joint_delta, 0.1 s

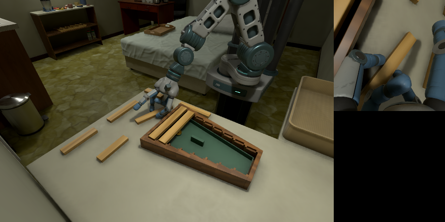R joints -45 91 21 128 -17 2 63, 547 -123 18, 54 -13 -83, -24 -97 0, 29, tips 0 -24 157, 107 0 151, 0 24 158, 23 0 98. Torso joints 495. Base. Camera 973 308 507, -59 -51 -63, -64 76 -1

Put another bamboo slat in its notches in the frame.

R500500500500500500500482t500502500i499500500m500495500r500500500
